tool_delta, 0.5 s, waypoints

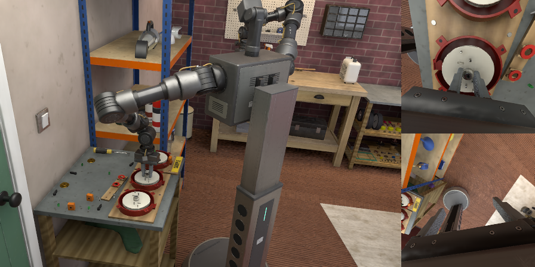R 281 497 1943, 0 100 0, 77 0 63, 110. L -195 894 1347, 0 100 -1, -98 0 20, 24. Base. Camera 949, 3 44 90, 100 -7 0

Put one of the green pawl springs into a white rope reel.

R500500500 L500500498500500500515 B500500500
